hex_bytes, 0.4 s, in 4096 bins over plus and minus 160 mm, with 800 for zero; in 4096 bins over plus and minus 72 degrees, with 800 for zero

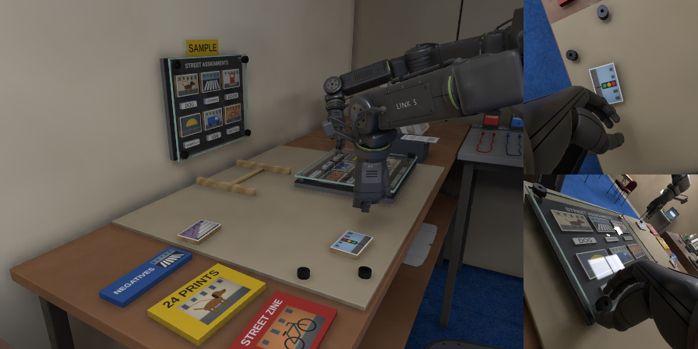R 260 331 1279, 0 100 0, -9 0 -100, 26, tips 13 20 105, 20 58 105, 5 59 105, -8 34 56, -18 33 50. L 192 293 721, 12 61 79, 4 -79 61, 14, tips 13 -26 104, 20 -52 105, 6 -53 106, -8 -34 55, -18 -33 50. Base. Camera 394, -1 32 95, 100 2 0

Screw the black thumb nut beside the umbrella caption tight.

7FB80282E7FE8018B1F9A80585D7E98007DF8008007D27EE8008007F3800800800800800800800800800D34800800800800800800800800800800800800800800800800800800
